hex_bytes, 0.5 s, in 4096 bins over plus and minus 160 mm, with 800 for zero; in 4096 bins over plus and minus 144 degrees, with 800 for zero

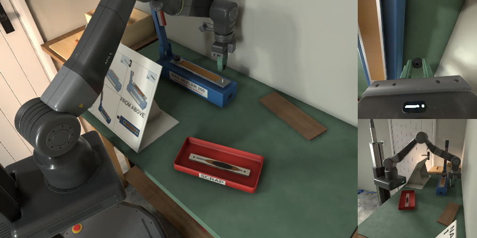R 123 668 949, 0 100 0, 49 0 87, 26. Base. Camera 736, -5 71 70, 100 7 0

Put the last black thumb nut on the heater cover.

6AE3CB5C37FD80278AD08800800800
